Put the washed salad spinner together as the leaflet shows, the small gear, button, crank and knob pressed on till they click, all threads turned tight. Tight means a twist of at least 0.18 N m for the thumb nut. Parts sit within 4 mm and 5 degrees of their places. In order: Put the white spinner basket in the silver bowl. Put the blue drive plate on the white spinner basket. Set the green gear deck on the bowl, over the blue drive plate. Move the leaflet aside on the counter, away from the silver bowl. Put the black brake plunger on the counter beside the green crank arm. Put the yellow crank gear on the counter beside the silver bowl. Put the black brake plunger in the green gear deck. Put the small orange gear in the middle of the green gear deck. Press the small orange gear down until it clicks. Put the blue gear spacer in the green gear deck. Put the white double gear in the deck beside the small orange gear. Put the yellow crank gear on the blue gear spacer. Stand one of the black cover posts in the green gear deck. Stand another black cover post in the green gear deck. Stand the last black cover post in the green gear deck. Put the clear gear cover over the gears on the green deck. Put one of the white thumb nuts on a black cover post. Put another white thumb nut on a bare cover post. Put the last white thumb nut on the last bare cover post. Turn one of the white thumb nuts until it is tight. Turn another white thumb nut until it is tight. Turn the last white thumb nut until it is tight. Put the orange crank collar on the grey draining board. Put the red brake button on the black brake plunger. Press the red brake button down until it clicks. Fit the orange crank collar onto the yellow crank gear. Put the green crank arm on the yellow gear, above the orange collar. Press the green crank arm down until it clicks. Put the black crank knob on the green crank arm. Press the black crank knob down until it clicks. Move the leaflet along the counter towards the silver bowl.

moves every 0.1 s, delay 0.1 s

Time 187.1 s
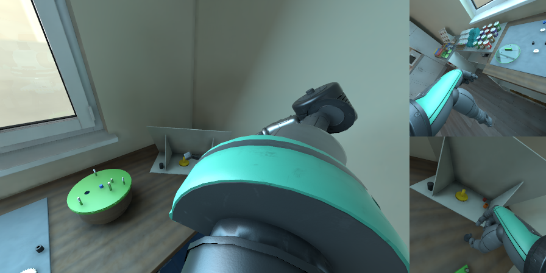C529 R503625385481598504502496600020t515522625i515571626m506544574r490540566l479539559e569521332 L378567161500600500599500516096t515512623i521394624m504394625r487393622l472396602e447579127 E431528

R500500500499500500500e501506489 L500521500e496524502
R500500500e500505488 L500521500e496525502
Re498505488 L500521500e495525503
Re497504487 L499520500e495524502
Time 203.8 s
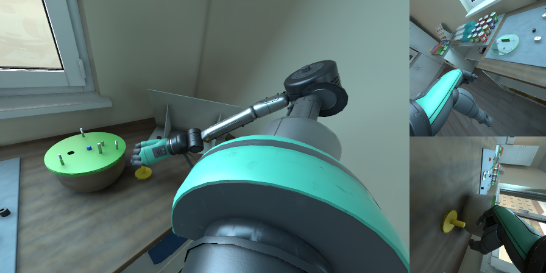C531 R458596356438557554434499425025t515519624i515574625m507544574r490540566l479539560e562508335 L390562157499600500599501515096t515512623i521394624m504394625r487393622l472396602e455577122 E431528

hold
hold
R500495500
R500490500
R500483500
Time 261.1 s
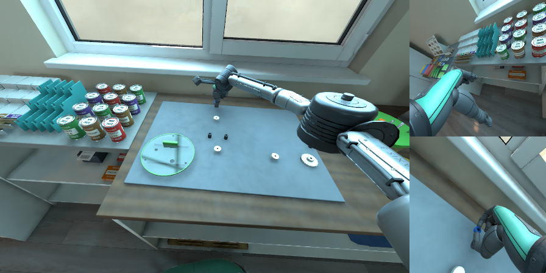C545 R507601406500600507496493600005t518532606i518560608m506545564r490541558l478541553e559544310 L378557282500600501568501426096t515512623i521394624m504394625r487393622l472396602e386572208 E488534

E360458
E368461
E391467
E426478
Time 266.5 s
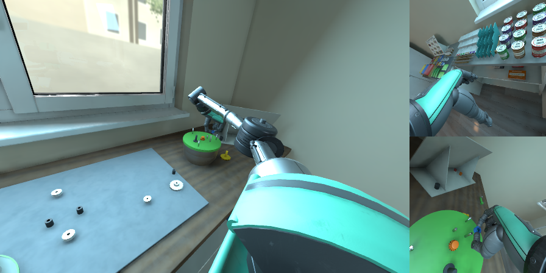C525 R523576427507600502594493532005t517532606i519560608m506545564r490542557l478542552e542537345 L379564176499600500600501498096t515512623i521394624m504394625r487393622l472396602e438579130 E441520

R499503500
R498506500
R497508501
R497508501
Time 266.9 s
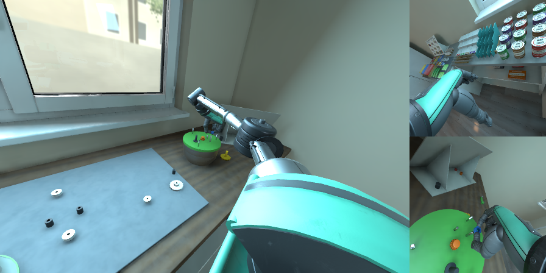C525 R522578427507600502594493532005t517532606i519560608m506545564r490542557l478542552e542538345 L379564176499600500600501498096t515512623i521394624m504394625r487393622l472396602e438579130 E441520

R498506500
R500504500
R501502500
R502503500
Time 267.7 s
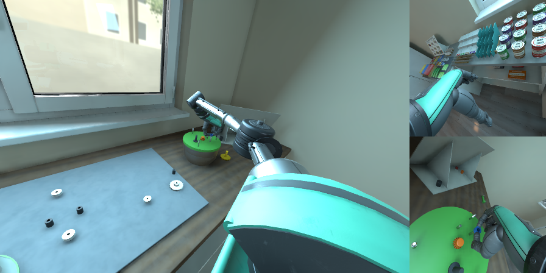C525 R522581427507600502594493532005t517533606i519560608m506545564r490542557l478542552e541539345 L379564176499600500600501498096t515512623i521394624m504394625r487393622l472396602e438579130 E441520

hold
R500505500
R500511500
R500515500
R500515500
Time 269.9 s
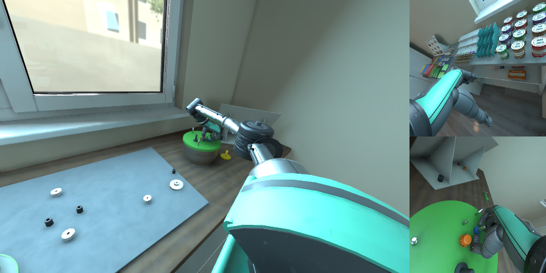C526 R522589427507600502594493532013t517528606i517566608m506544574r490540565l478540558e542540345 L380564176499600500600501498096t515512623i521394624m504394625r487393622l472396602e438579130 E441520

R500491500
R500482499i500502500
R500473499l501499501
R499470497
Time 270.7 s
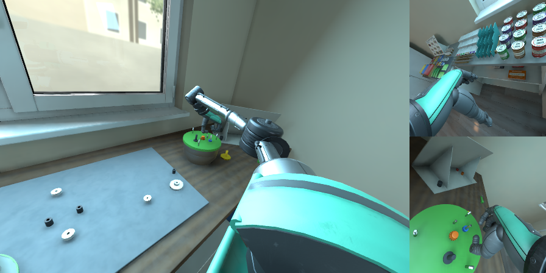C526 R519575421506600503593493537016t517526606i517569608m506544574r490540566l479539560e546537345 L380564176499600500600501498096t515512623i521394624m504394625r487393622l472396602e438579130 E441520

R478513455499486500500
R477518452499483500500
R477520452499482500500
R477521453499481500500
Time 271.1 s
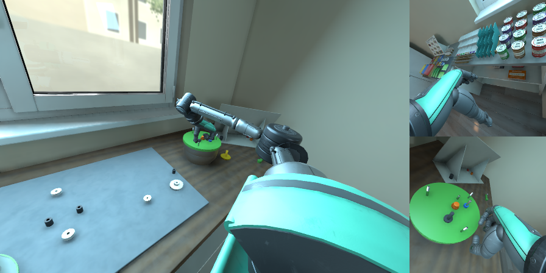C526 R510580402506600505583492555016t517526606i517569608m506544574r490540566l479539560e558538342 L380564176499600500600501498096t515512623i521394624m504394625r487393622l472396602e438579130 E441520

R477523453499481501500
R477524453498481501500
R477524453498483500500
R478523455499484500500
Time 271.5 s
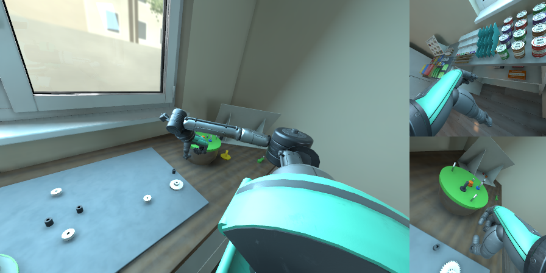C526 R500589383504600506565493575016t517526606i517569608m506544574r490540566l479539560e564539339 L380564176499600500600501498096t515512623i521394624m504394625r487393622l472396602e438579130 E441520

R481522460499487500500
R484520468499491500500
R489517478499495500500
R493514486
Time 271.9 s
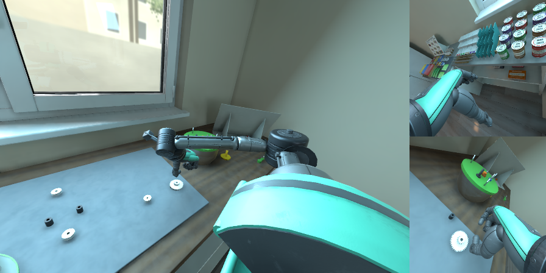C526 R493598368504600507552492585016t517526606i517569608m506544574r490540566l479539560e563540339 L380564176499600500600501498096t515512623i521394624m504394625r487393622l472396602e438579130 E441520

R497509493
hold
hold
R500499500
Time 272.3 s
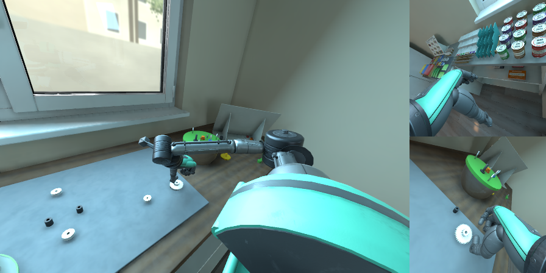C526 R492601365504600506552493585016t517526606i517569608m506544574r490540566l479539560e561541340 L380564176499600500600501498096t515512623i521394624m504394625r487393622l472396602e438579130 E441520

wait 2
R498506501
R496513503
R495520504
R495524503e491501504
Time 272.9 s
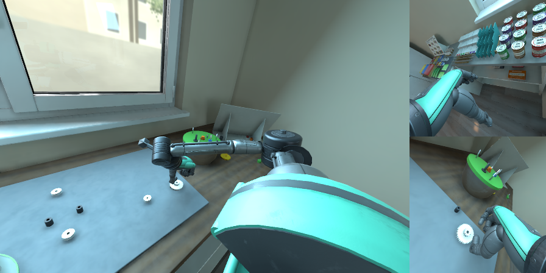C526 R491604366504600506552493585016t517526606i517569608m506544574r490540566l479539560e560542341 L380564176499600500600501498096t515512623i521394624m504394625r487393622l472396602e438579130 E441520

R497523502
R498517501
R500513500
R500507500
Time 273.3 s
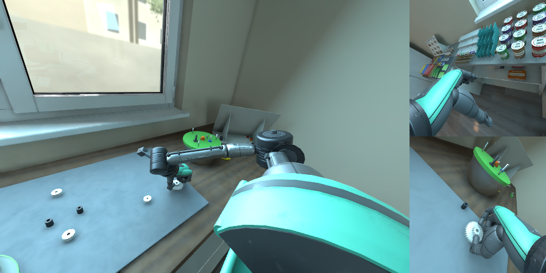C526 R489613367504600506552493585016t517526606i517569608m506544574r490540566l479539560e557543342 L379564176499600500600501498096t515512623i521394624m504394625r487393622l472396602e438579130 E441520

R500503500
Rt501499501
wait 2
R502501500
R502500500t501501502i500497500
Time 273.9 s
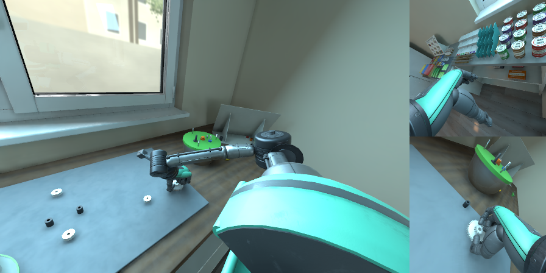C525 R489615367503600506552493585015t516526605i517569608m506544574r490540566l479539560e556543342 L379564176499600500600501498096t515512623i521394624m504394625r487393622l472396602e438579130 E441520

Rt501504501i501495500
R501500500i500495500
Rt500504500i500495500
Ri500495500
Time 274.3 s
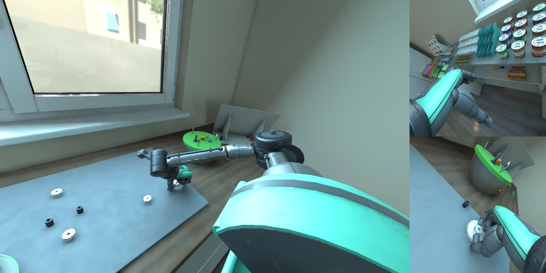C525 R489614367504600506552493585010t518529606i518564608m506544574r490540566l479539560e557543342 L379564176499600500600501498096t515512623i521394624m504394625r487393622l472396602e438579130 E441520

Ri501494500
Rt500502500i500499499
Rt500503500
R500500500t500500499i500497499
Rt500501499i501494498m500500498r500500498l500501498
Rt501503498i502492497m500500497r500500497l501500497
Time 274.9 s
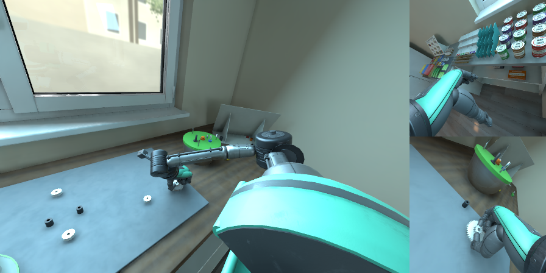C526 R490614367504600506552493585005t517532606i518561608m506544574r490540566l479539560e557543342 L379564176499600500600501498096t515512623i521394624m504394625r487393622l472396602e438579130 E441520

Rt501505498m500500497
R500499500t501506498i501493497m500500497r500500497l501501497
R500497500m500500497r500500497l501500497
R500493500m500500497
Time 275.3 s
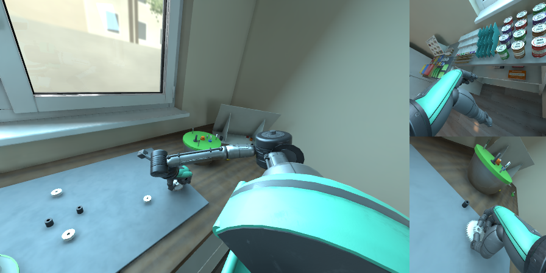C526 R490614367504600506552493585004t518532606i519559608m506544571r490540563l479539557e557543342 L379564176499600500600501498096t515512623i521394624m504394625r487393622l472396602e438579130 E441520

R500489500m500500497r500500497l500500498
R500485500
R500483500t500505497m500500497r500501497l500500498
R500484500
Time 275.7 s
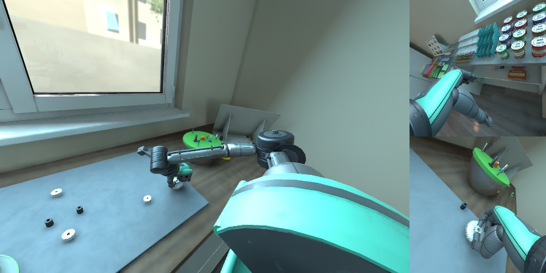C526 R489610367504600506552493585004t518532607i518559608m506544567r490540560l479540554e558542342 L379564176499600500600501498096t515512623i521394624m504394625r487393622l472396602e438579130 E441520

R500490500m500500497r500501498l500501498
hold
hold
Rm500501499r500501499l500501499
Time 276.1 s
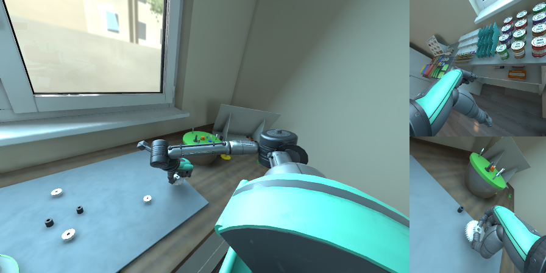C526 R490606367504600506552493585004t518532606i518559608m507544564r490541557l478541552e558542341 L379564176499600500600501498096t515512623i521394624m504394625r487393622l472396602e438579130 E441520

R500498500500499500500
R501492500500497500500
R501486500500495500500m500501499r499501499l500501500
R502483501500490500500
R504483502500485500500
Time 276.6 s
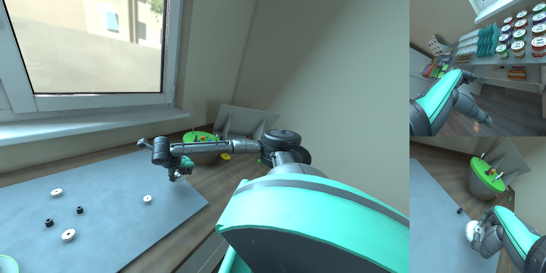C526 R490602367504600506547493588005t518532606i518559608m506545563r490542556l478542551e560541341 L379564176499600500600501498096t515512623i521394624m504394625r487393622l472396602e438579130 E441520

R505483502500482500500
R506483503500481500500
R508483504500481500500
R509484506500482501500
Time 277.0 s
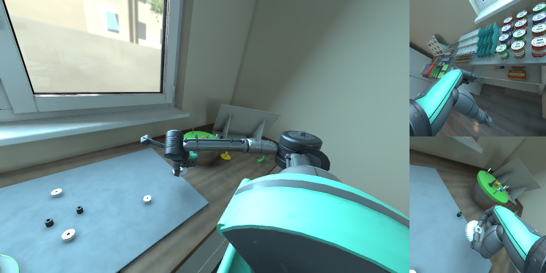C526 R492595368502600507523493597005t518532606i518559608m506545562r489542556l478542551e569539336 L379564176499600500600501498096t515512623i521394624m504394625r487393622l472396602e438579130 E441520

R511484507500482501500
R512484508499482500500e526500479
R513485509499482500500
R514486512499482500500
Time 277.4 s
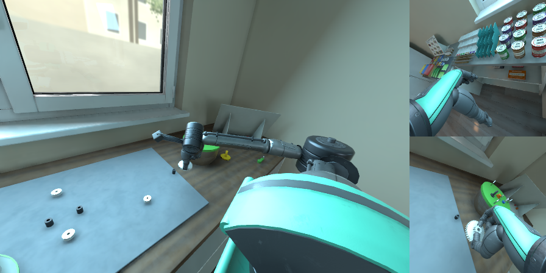C526 R496589371500600507497493600005t518532606i518559608m506545562r489542556l478542551e581537328 L379564176499600500600501498096t515512623i521394624m504394625r487393622l472396602e438579130 E441520

R515486514500482500500
R516486516500482501500
R517486518500482501500
R518487521500481501500
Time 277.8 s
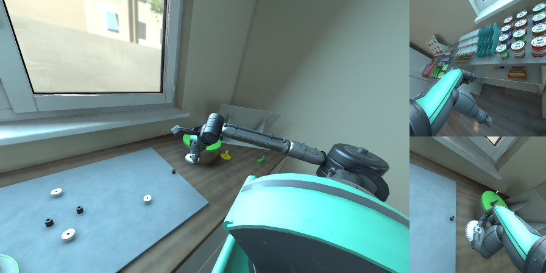C526 R502583378499600506472494596005t518532606i518559608m506545562r489542556l478542551e590537319 L379564176499600500600501498096t515512623i521394624m504394625r487393622l472396602e438579130 E441520

R518488526500481500500e507504490
R519489530500482500500
R519489536500482500500
R519489542500482500500
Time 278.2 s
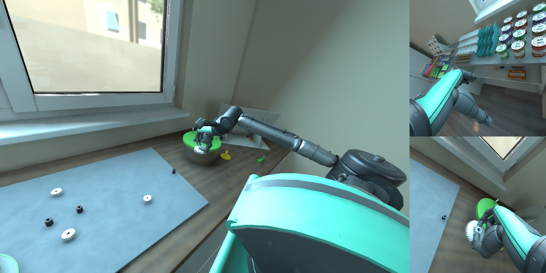C526 R510578389497600505447494585005t518532606i518559608m506545562r489542556l478542551e593538315 L380564176499600500600501498096t515512623i521394624m504394625r487393622l472396602e438579130 E441520

R516489548500483500500
R513490551500486500500
R510492554501489500500
R507494554501492500500
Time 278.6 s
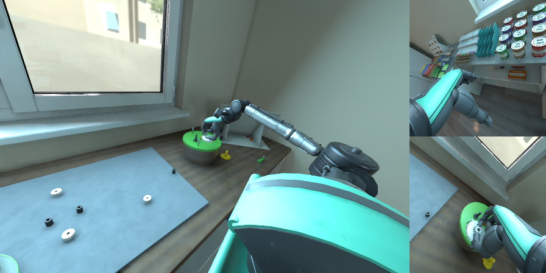C526 R516573409496600504430494571005t518532606i518559608m506545562r489542556l478542551e587538322 L380564176499600500600501498096t515512623i521394624m504394625r487393622l472396602e438579130 E441520

R504497553501495500500
R502501549501497499500
R500506541501498499500
R499511532t499505497r500501500
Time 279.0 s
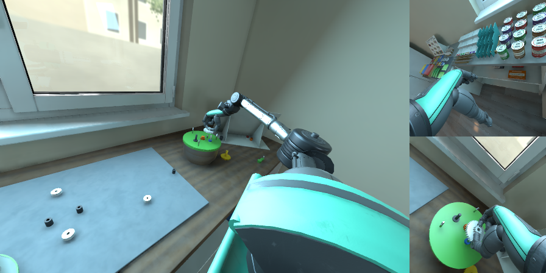C526 R517573430495600503425494566005t518532606i518559608m506545562r489542556l478542551e572537335 L380564176499600500600501498096t515512623i521394624m504394625r487393622l472396602e438579130 E441520

R500513521
R501513511
R501508504
hold
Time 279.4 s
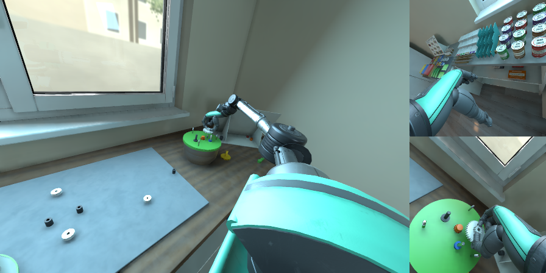C526 R517578437495600504425494565005t517533606i518559608m506545562r490543556l478542551e560538341 L380564176499600500600501498096t515512623i521394624m504394625r487393622l472396602e438579130 E441520

hold
hold
R500503499
R501506498
R501506497
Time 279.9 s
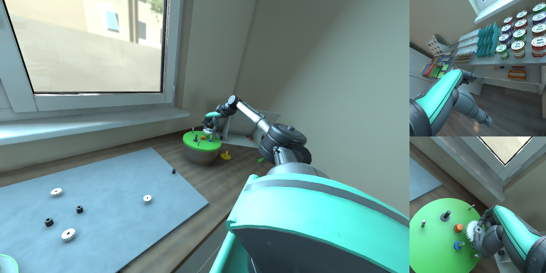C526 R517579437496600504425494566005t517533606i518559608m506545562r490543556l478542551e560538341 L380564176499600500600501498096t515512623i521394624m504394625r487393622l472396602e438579130 E441520

R501505498
R501505499
R501504500
R500503501
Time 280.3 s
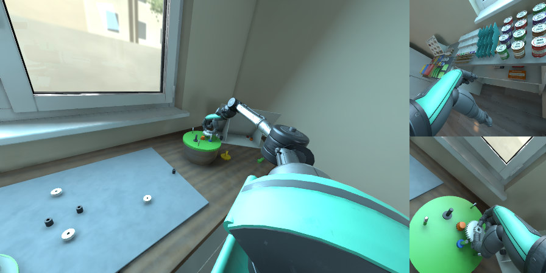C526 R518581437495600504425494566005t517533606i518559608m506545562r490543556l478542551e562538340 L380564176499600500600501498096t515512623i521394624m504394625r487393622l472396602e438579130 E441520

R500503501
R500503500
R500503499
hold
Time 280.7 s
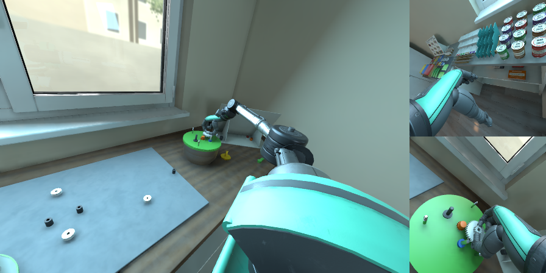C526 R518583437495600504425494566005t517533606i518559608m506545562r490543556l478542551e561538340 L380564176499600500600501498096t515512623i521394624m504394625r487393622l472396602e438579130 E441520

hold
hold
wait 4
R500503500
R501507500
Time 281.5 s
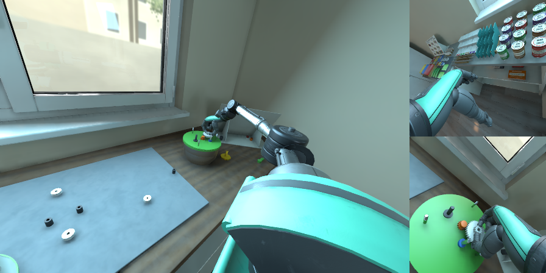C526 R518583437495600504425494566005t517533606i518560608m506545562r490543556l478542551e562538340 L380564176499600500600501498096t515512623i521394624m504394625r487393622l472396602e438579130 E441520

R501509500
R500507500t500504497i501495498
R500504500t500501499i500498499
Rt500499500i500501500
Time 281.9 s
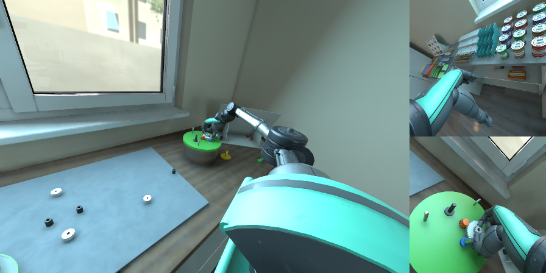C526 R518587437496600504425494566005t517533606i518560609m506545562r490543556l478542551e561539340 L380564176499600500600501498096t515512623i521394624m504394625r487393622l472396602e438579130 E441520

Rt500498500i500501500
Rt500497500i500502499
Rt500497500i500502499
Rt500495500i499506499m500499502r500499501l500499501
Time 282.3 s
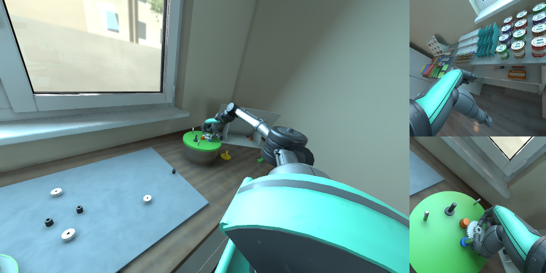C526 R518587437496600504425494566008t517530606i518562608m506545562r490543556l478542551e561539340 L380564176499600500600501498096t515512623i521394624m504394625r487393622l472396602e438579130 E441520

Rt500497500m500499505r500500503l500500503
Rt500499500m500499506r500499504l500499504
Ri500501500m500500506r500499503l501498506
Rm500500506r500498506l501498503
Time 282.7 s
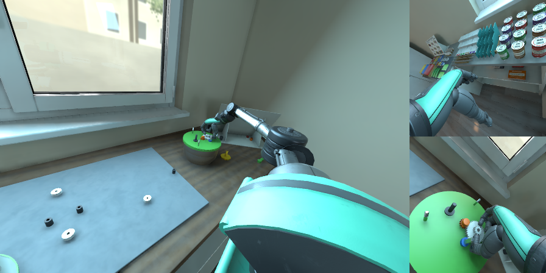C526 R518587437496600504425494566014t517527606i517567608m506544568r490542560l478541554e561539340 L380564176499600500600501498096t515512623i521394624m504394625r487393622l472396602e438579130 E441520

Rm500500505
Rm500499504r500499504l500500502
Rr500500502
hold
R500499499r500500501l501500501
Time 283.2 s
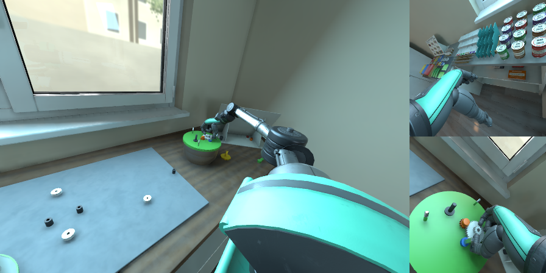C526 R518587437496600504425494566013t517527606i517567608m506543574r490540565l478540558e561539340 L380564176499600500600501498096t515512623i521394624m504394625r487393622l472396602e438579130 E441520

R500494499
R500487500
R500479500l500499501
R500474500
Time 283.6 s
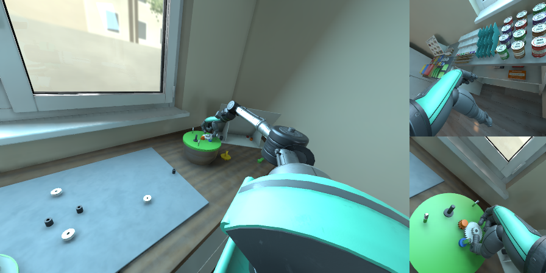C526 R518583437495600504425494566013t517527606i517567608m506543574r490540566l479540559e562539340 L380564176499600500600501498096t515512623i521394624m504394625r487393622l472396602e438579130 E441520

R500474500
R500478500
R500486500
hold
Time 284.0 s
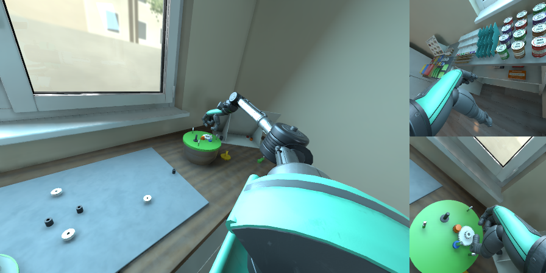C526 R518574437495600504425494566013t517527606i517567608m506543574r490540566l478539560e561537340 L380564176499600500600501498096t515512623i521394624m504394625r487393622l472396602e438579130 E441520

hold
hold
Rt500499501i500501502m500500501 Le501497497
Rt501494509i500508511m499501512
Rt502480517i500523517m498515535
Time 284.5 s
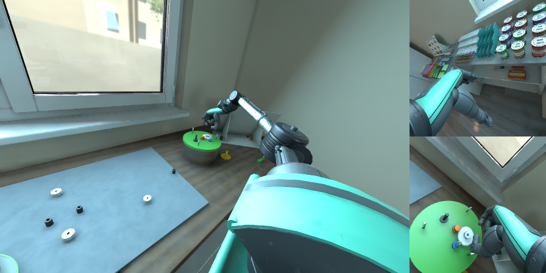C526 R518573437496600504425494566013t517527606i517567608m506543574r490540566l478539560e560537341 L380564176499600500600501498096t515512623i521394624m504394625r487393622l472396602e438579130 E441520

Rt501470517i504533514m499537547
Rt498468508i504527506m501558538
Ri506513500m502545517
Rt497489497i504505498m501528502
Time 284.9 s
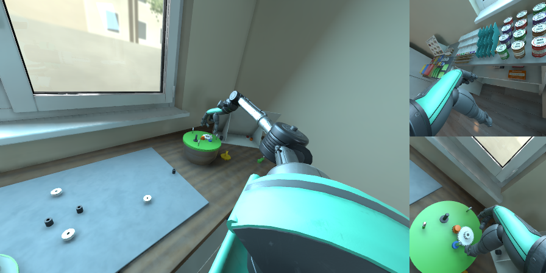C526 R518573437496600504425494566075t518498625i520601626m505576623r490540566l478539560e560537341 L380564176499600500600501498096t515512623i521394624m504394625r487393622l472396602e438578129 E441520

Rt498496499m500512499
Ri501503499m500507500
hold
hold
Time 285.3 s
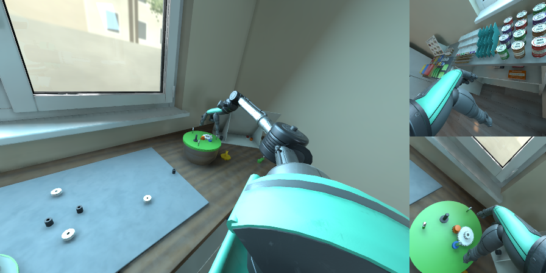C526 R518573437496600504425494566096t515488623i523602625m506605625r490540566l478539560e560537341 L380564176499600500600501498096t515512623i521394624m504394625r487393622l472396602e438578129 E441520

hold
R502492500500501500500t500505501i500494501m500494500
R505485500500502500500t500510501i500488501m500489500
R514485501500505500500t500512501i500489500m500488500
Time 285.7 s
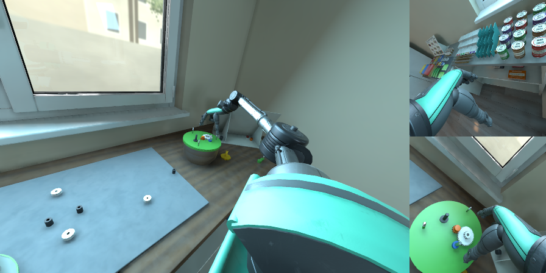C526 R518572437496600504425494566096t515489623i524604625m506605625r490540566l478539560e560537341 L380564176499600500600501498096t515512623i521394624m504394625r487393622l472396602e438578129 E441520

R523493502500508499500t500513500m500488500
R530503502500513500500t500512500i500494499m500488500
R534511502500516500500t500512500i500489500m500488500
R534516502499518500500t500513500i500487500m500488500
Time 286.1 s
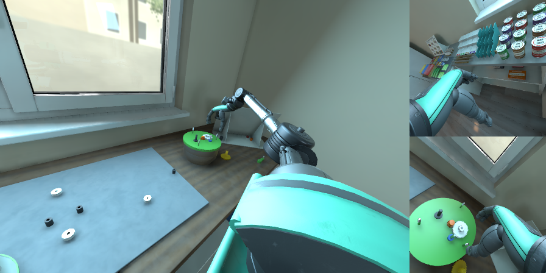C526 R526569438496600505433494574071t515505624i523591625m506590625r490540566l478539560e565537339 L380564176499600500600501498096t515512623i521394624m504394625r487393622l472396602e438578129 E441520

R531518502499518500500t500512500i500488500m500488500
R529520502500518499500t500510500i500488500m500488500
R528521502500518499500t500509500i500488500m500489500
R528523502500518500500t500508500i500495500m500495500
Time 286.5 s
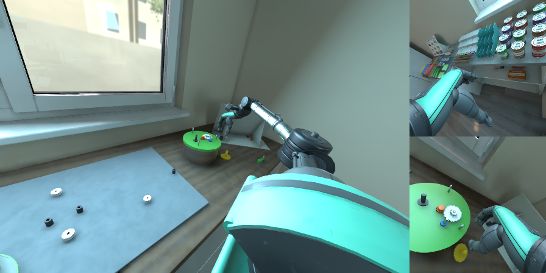C526 R539577439498600504454495589042t515519624i523576625m506575625r490540566l478539560e573537334 L380564176499600500600501498096t515512623i521394624m504394625r487393622l472396602e438578129 E441520

R528526502500518500500t500503500i500496500m500496500
R524528501500516500500t500503500i500498500
R518528501500512500500t500502499i500496499m500497499l501500499
R511525501500507500500t500501500i500499500m500499500l501500500
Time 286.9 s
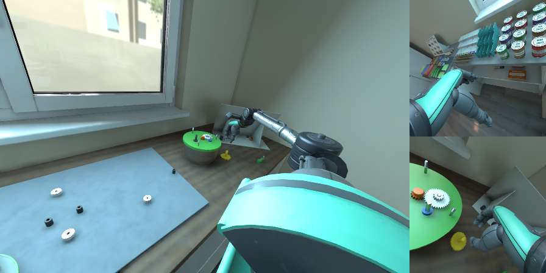C526 R551587439499600504478495597028t515525624i523568626m506568625r490540566l478539560e577537331 L380564176499600500600501498096t515512623i521394624m504394625r487393622l472396602e438578129 E441520

R506519501500504500500
R502510500
hold
hold
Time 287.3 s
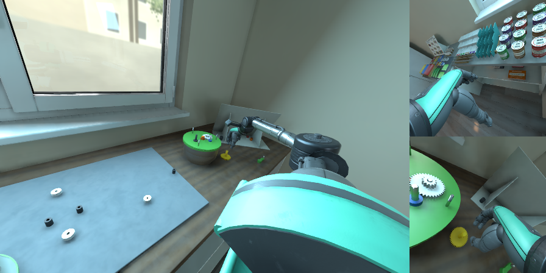C526 R554595440499600504485496599026t515526624i523567625m506567625r490540566l479539560e577537331 L380564176499600500600501498096t515512623i521394624m504394625r487393622l472396602e438578129 E441520

R500500500
R499501500
R496507497
R492514495
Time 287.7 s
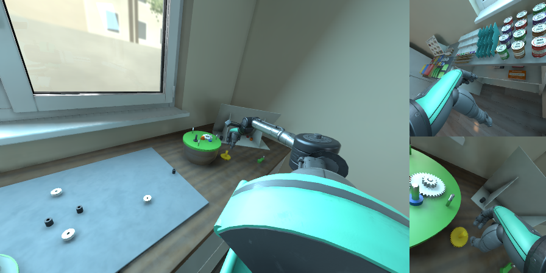C526 R553596440499600504485495599027t515526624i523568625m506567625r490540566l479539560e577537332 L380564176499600500600501498096t515512623i521394624m504394625r487393622l472396602e438578129 E441520

R492522495
R494527497
R497528498
R499524500
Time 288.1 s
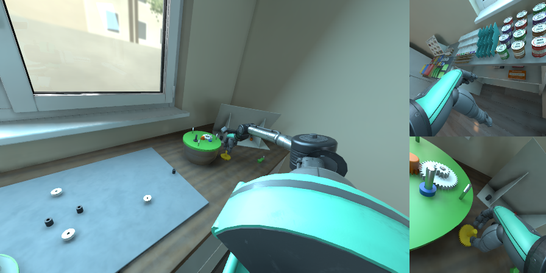C526 R551606438499600504485496599026t515526624i523567625m506567625r490540566l479539560e576538332 L380564176499600500600501498096t515512623i521394624m504394625r487393622l472396602e438578129 E441520

R500516500
R500509500
hold
hold
